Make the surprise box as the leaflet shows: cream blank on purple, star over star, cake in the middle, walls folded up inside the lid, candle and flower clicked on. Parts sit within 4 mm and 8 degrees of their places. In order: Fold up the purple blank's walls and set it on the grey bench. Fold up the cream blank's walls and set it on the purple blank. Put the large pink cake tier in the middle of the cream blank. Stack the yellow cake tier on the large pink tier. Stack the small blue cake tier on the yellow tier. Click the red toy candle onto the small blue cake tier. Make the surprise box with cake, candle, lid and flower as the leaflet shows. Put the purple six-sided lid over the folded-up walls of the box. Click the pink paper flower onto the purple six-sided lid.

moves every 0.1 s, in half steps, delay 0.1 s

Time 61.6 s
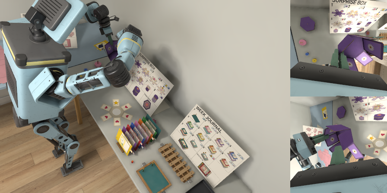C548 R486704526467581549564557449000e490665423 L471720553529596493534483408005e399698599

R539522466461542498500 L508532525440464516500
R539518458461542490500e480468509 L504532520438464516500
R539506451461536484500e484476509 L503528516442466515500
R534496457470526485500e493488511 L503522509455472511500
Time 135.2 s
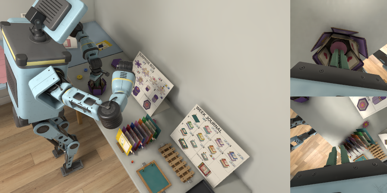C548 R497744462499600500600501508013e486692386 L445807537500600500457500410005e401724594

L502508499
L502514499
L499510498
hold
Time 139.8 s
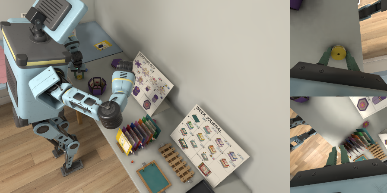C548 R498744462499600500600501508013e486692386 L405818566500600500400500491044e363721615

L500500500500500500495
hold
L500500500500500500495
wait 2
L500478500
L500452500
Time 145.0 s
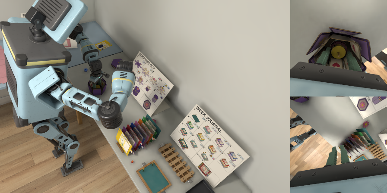C548 R498744462499600500600501508013e486692386 L445809537500600500457500410053e401728593

L495418510500496500500
L485418524500488500500
L471438546500478500497
L458472571501466502500
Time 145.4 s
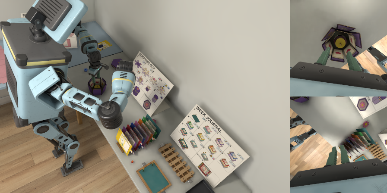C548 R498744462499600500600501508013e486692386 L443792541501600500463500407053e398717598

L448494589501456502495
L440500598501452502500e401488556
L435502602501450502500e392486551
L436502604500450500500e387490542
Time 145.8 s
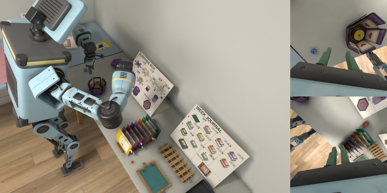C548 R498744462499600500600501508013e486692386 L431790560500600500496500400047e380714610

L440504598500452500496e390494530
L447510587500454500500e405496519
L455522574501454502500
L461540561501454502500
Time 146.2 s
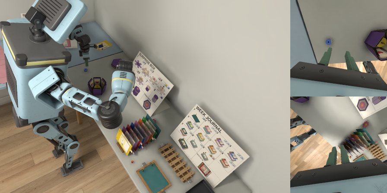C548 R497744462499600500600501508013e486692386 L418792581500600500533500405043e356712617

L475544544500460500500
L486544522500472500500
L496530508500484500500
L501514502
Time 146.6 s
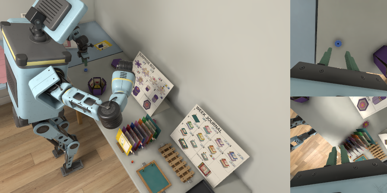C548 R497744462499600500600501508013e486692386 L413801588500600500556500417043e347716617

L502502499500498500500
hold
hold
L501520502
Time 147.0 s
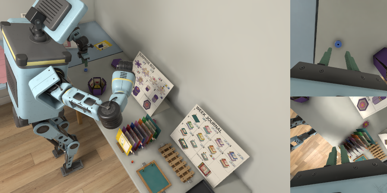C548 R497744462499600500600501508013e486692386 L413801588500600499558500418043e348717617

L501540504503500501500
L502558506
L503566503e521524493
L501558502
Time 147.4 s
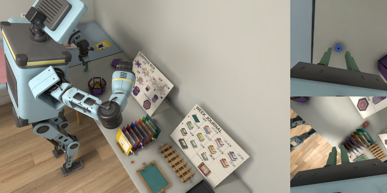C548 R498744462499600500600501508013e486692386 L413811589499600501558501418043e350720617

L501538502
L500520500
hold
L500500500
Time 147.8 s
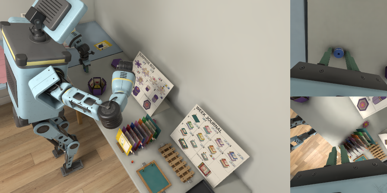C548 R498744462499600500600501508013e486692386 L413819589499600501558501418043e353724616

L498500501500500500495
hold
L500500500500500500495
hold
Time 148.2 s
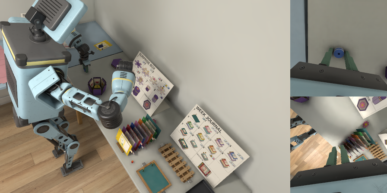C548 R497744462499600500600501508013e486692386 L413819589499600501558501418033e353724616

L500500500500500500495
hold
L500500500500500500495
hold
hold
L500500500500500500505
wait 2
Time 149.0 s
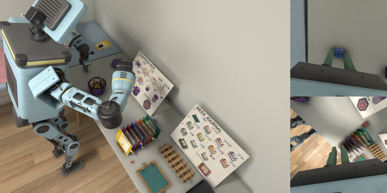C548 R498744462499600500600501508013e486692386 L413819589499600501558501418029e353724616

L500478500
L500452500
L502422499
L503402495500502500500
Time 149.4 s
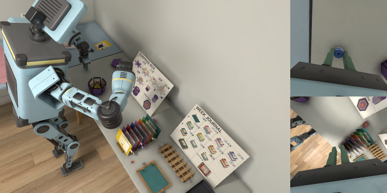C548 R498744462499600500600501508013e486692386 L413811589500600501558501418029e351722616

L508402480500506500500e496456508
L517418463500510500500e520464504
L533446434499518503500e554482497
L546472409499524503500e585498489
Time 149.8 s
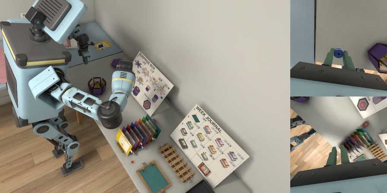C548 R497744462499600500600501508013e486692386 L416792583500600501553501415029e350713618

L552492392500528500500e607508479
L554500385500530500500e616514468
L557498386498530501500e614514458
L554500391497530499500e608512449
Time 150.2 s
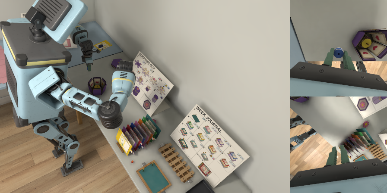C548 R498744462499600500600501508013e486692386 L428790560499600501533501406029e372714613

L543506408497526499500
L535508427499520498500
L529516442500520500500
L523522454500518500500
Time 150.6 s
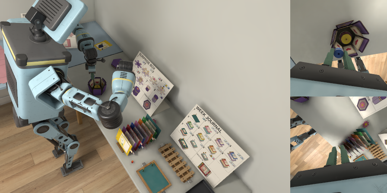C548 R498744462499600500600501508013e486692386 L438791541500600501515501401029e392717603

L513516475499510498500
hold
hold
hold
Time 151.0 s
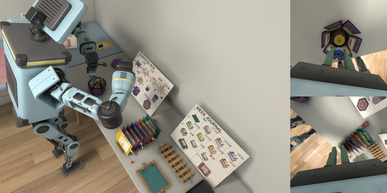C548 R498744462499600500600501508013e486692386 L440794537500600501508501400029e398720598

L509510501
L518522503
L520530502
L518532503
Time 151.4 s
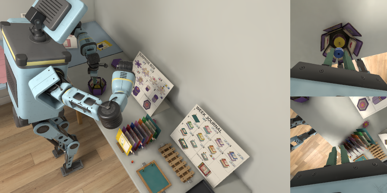C548 R498744462499600500600501508013e486692386 L443797537500600501508501400029e399721597

L513528502500500500500
L506524500
L502514499
hold
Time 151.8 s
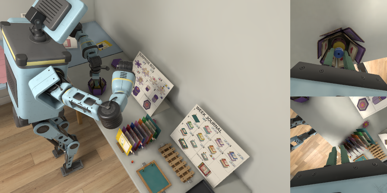C548 R498744462499600500600501508013e486692386 L445803537500600501508501400029e400725595

L500500500
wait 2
L500506500
L502514499
L501520497
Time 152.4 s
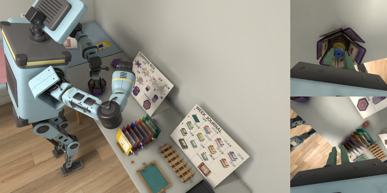C548 R498744462499600500600501508013e486692386 L445804537500600501508501400029e400725595

L499524498
L500522500
L501518502
L500510500
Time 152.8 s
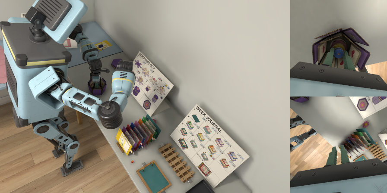C548 R498744462499600500600501508013e486692386 L445809537500600501508501400029e400728594

hold
hold
R506506481502498499500 L500504500498500501510
R514512460504494501503 L500500500498500501508
R521518432507490502500 L500486500
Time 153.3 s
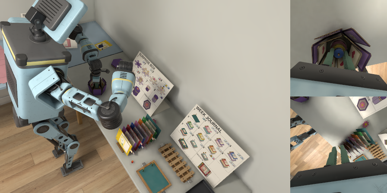C548 R498744461500600500600500509013e485693384 L445809537500600500508500400030e400729594

R527524411509486501505 L499464498e504472505
R531528397509484501500 L500440500e505460509
R533532392509484501500 L499424503
R535532389511484501500 L487418519500504500500
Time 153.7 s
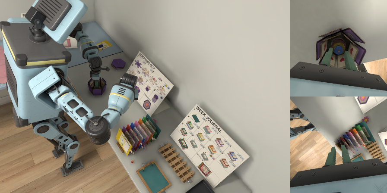C548 R504749442498600507598501518018e473702369 L445802537500600500508500400037e400724595

R535530389511484503504 L477416539500510500500
R533530390509484503500e441532467 L461426559500516500500
R533532392509484503500e454530477 L449436576503520501500e425450554
R531538397507484502500 L446438583501520502500e412450553
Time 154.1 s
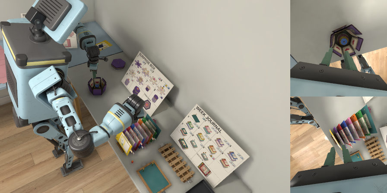C548 R512756418494599515595501530022e458711358 L440784545500600500501500400037e392713604

R528546406507484502503 L446434585500520500500
R521564423505482503500 L442442585501520502500
R519574443504482501500 L444438586502520499500
R513592462503484501500 L446438585500520500500
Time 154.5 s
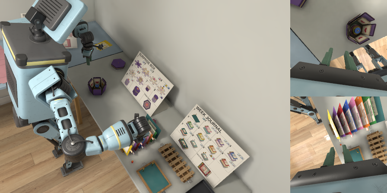C548 R518767397490597521591500542025e452714356 L428770563500600500486500401037e371704614

R506602479500484500500e518498511 L444438584501522502500
R503604491500484500500e528494514 L444438584503522501500e399474506
R501598497500486500500e537482517 L446438583501520502500
R500574500499490498500e537478517 L450440578501518502500
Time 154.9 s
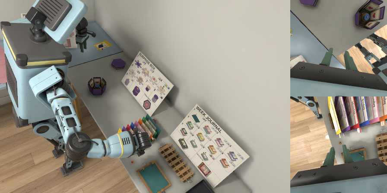C548 R519789392486597521585501553025e457713358 L415756581500600500470500405037e347699618

R498554501 L454452570501516502500
R503524501499498498500 L466462551500512500500
R500508500 L477476533500508500500
L489488516
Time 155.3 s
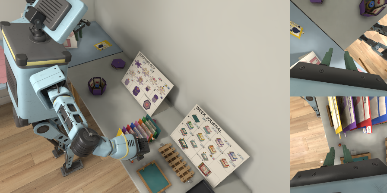C548 R519801392486597520582501557025e463710361 L405745596500600499459499409037e331697616

hold
hold
hold
hold
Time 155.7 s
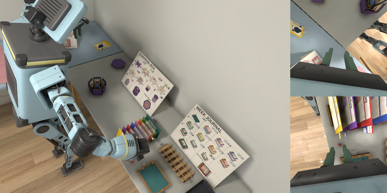C548 R519801392486597519582501557025e463710361 L404744598500600499457499410037e329697616

R501518502
R501540504502500499500
R503558503
R503564501
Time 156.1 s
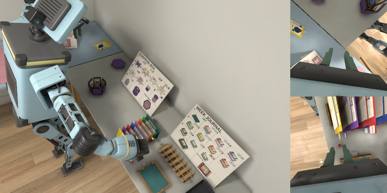C548 R519805392486597520582500557025e465710363 L404744598500600500457499410037e329697616

R500554500
R498538501e516512518
R500520500
hold
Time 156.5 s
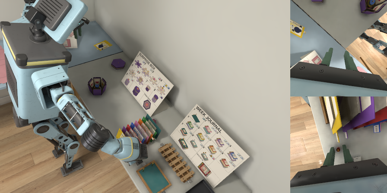C548 R520817392486597520582500557025e472711368 L404744598500600500457499410037e329697616

hold
R500498500500500500493 L501500502
hold
R500500500500500500493 L500500500
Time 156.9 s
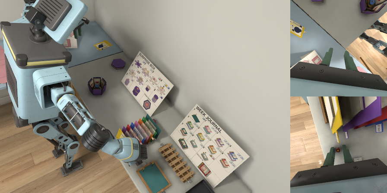C548 R520818392486597520582500557019e472712369 L404743598500600500457499410037e329697616

hold
R500500500500500500496
hold
R500500500500500500496
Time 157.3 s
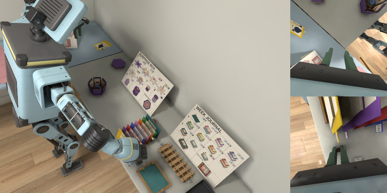C548 R520818392486597520582500557011e472712369 L404743598500600500457499410037e329697616

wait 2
R499480498
R499454498
R498424501
R498400501
